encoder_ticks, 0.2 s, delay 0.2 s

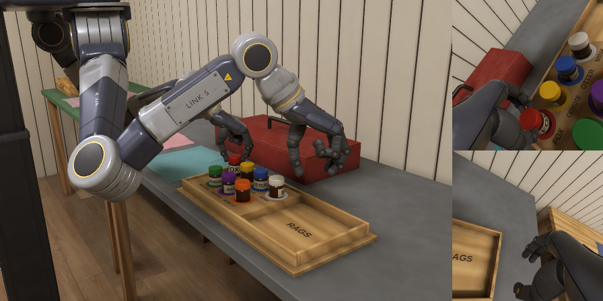R joints 107 51 -57 101 55 -86 -6, 332 -562 203, 0 0 -100, 92 -39 0, 42, tips 15 18 124, 24 75 125, 6 76 125, -10 40 66, -21 39 60. L joints -21 30 -34 86 1 -77 27, 444 -136 82, 0 0 -100, -87 50 0, 29, tips 14 -25 124, 24 -69 125, 6 -70 125, -10 -43 56, -22 -42 51. Torso joints 615. Base. Camera -177 -1068 474, 51 80 -32, 84 -55 -4
3262,2629,1402,3199,2669,1071,1985,42,15,18,124,24,75,125,6,76,125,-10,40,66,-21,39,60,1810,2390,1656,3024,2059,1170,2353,29,14,-25,124,24,-69,125,6,-70,125,-10,-43,56,-22,-42,51,615,0,0,2048

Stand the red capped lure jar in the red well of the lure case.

3262,2629,1402,3200,2669,1071,1985,42,15,18,124,24,76,125,6,76,125,-10,40,65,-22,39,59,1810,2386,1655,3017,2056,1181,2355,14,18,-54,114,21,-53,120,6,-54,119,-10,-43,56,-22,-42,51,615,0,0,2048
